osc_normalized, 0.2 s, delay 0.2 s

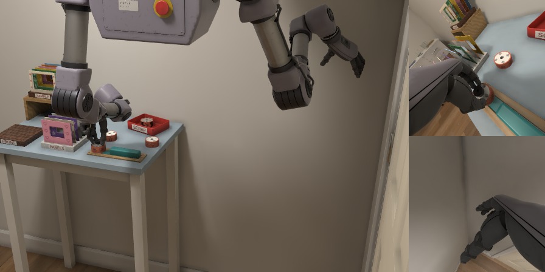R 535 -443 341, 46 15 -87, 13 -99 -10, 96, tips 15 -12 123, 26 105 124, 5 106 125, -16 106 122, -40 102 103. L 306 370 50, 0 -1 -100, -44 -90 1, 33, tips 15 -23 124, 23 -71 125, 5 -71 125, -11 -40 66, -27 -38 59. Base. Camera -1211 -495 816, 88 27 -40, 29 -96 1

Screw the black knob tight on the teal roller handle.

[0.000, 0.000, 0.000, 0.000, 0.000, 0.000, -1.00, 0.000, 0.000, 0.000, 0.000, 0.000, 0.000, 0.000, 0.000, 0.000, 0.000, 0.000, 0.000, 0.000, 0.000, 0.000, 0.001, 0.002, -0.003, 0.011, 0.004, 0.685, 0.32, 0.000, 0.000, 0.000, 0.000, 0.000, 0.000, 0.000, 0.000, 0.000, 0.000, 0.000, 0.000, 0.000, 0.000, 0.000, 0.000, 0.000, 0.000]
